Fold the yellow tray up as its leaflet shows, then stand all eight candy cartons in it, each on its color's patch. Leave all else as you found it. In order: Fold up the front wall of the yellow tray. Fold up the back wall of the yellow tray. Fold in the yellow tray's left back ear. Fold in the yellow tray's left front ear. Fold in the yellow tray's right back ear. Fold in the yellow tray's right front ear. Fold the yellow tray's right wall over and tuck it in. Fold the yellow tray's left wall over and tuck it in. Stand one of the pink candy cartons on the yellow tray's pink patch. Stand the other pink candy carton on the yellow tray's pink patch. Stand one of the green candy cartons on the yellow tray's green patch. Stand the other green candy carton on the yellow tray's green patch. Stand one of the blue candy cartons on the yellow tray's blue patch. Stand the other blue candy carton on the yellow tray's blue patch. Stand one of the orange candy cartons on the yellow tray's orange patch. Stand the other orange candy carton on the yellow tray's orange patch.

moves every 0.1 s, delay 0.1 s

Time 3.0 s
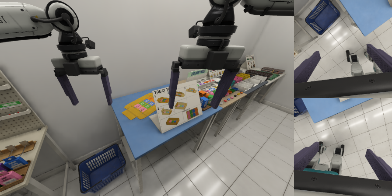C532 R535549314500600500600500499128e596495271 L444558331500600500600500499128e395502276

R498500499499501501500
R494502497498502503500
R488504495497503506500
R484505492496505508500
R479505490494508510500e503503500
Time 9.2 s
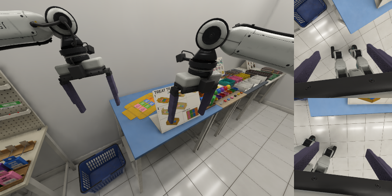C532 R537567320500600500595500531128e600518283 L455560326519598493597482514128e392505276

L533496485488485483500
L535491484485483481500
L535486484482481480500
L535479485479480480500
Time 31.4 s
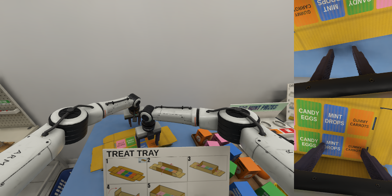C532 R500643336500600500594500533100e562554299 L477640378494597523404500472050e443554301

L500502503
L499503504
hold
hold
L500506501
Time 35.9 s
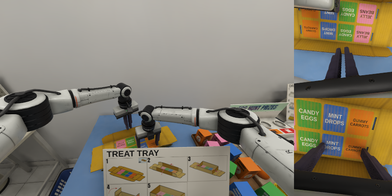C532 R500643336500600500594500533100e562554299 L471623355500600501417500445009e420541300

L455504503499483500500e472499490
L456504503499483500500e474499489
L457505503499483500500e477500490
L463509503500483500500e480503491
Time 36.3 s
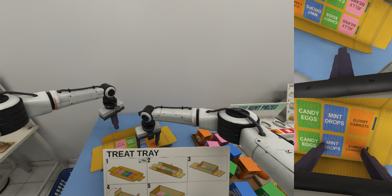C532 R500643336500600500594500533100e562554299 L449624356500600500437500422000e407540296

L470515502500483500500e486505494
L482525502499485500500
L492530503499487500500
L498522502500492501500
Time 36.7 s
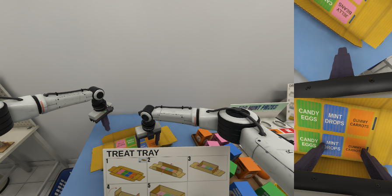C532 R500642336500600500594500533100e562554299 L436629356501600500458500409000e401542293

L500509501
L500502501500500500500
hold
hold
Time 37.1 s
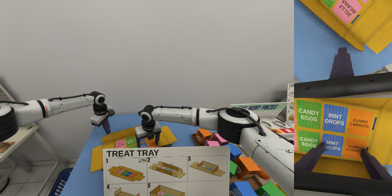C532 R500643336500600500594500533100e562554299 L435634356500600500465500406000e401545293

L500505479500492500500
L501508457500484500500e469493482
L513508456499482500500e479492487
L528508467498482499500
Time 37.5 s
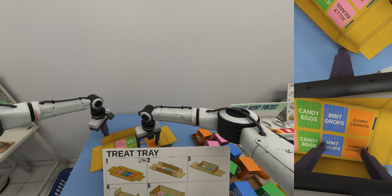C532 R500642336500600500594500533100e562554299 L435635350500600501473501404000e394543289

L538507487499482500500
L540507505499482500500
L534508522499482499500
L522507531499482499500
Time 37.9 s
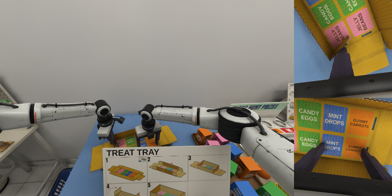C532 R500641336500600500594500533100e562553300 L450636339499600501504501400000e398542292

L510501522498486499500
L503497507497489499500
L500495500497491499500
L499493496497492498500e498493500
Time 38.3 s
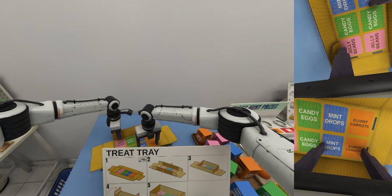C532 R500641336500600500594500533100e562553299 L456637347500600498524498403000e408545296

L499484486494495498500
L499476473490498497500
L499475464489500496500
L500478461489500496500
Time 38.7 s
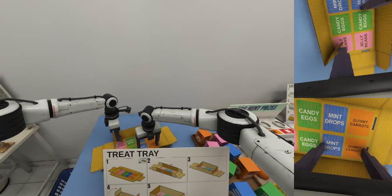C532 R500644336500600500594500533100e562555299 L456631340504599489533488407000e404543295

L500486457488500496500
L501493454488500496500e481499489
L500497453488501496500e482500489
L500498454488501496500e484503489
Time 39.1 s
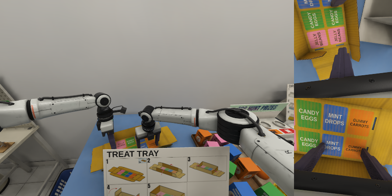C532 R500643336500600500594500533100e562554299 L456624321510596473533472410000e395541290

L501503455488500496500e485505489
L501512460489500496500
L500528476497500499500
L497539494505500502500
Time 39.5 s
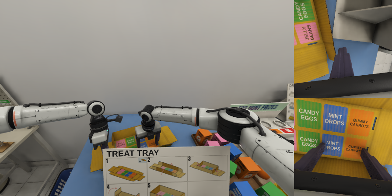C532 R500642336500600500594500533100e562554299 L456624301515590459530456415000e389543285

L485528516509500503500
L474511535510500504500e496495497
L482505545511500504500e503493503
L499508546511500504500e516498513
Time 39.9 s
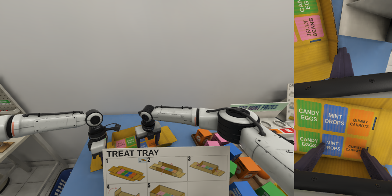C532 R500643336500600500594500533100e562554300 L450635305511595469532467411000e387545284

L520508540511500504500
L538510531512500503500
R497518490 L547510513513501502500
L548508499512501502500
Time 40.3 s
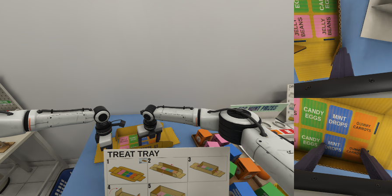C532 R502643339499600502595501531097e564555299 L452638318504598481534481408000e395546289

L527504497509500503500e519496511
L511500508507500502540
L503498530504500501500
L500498545501500500540
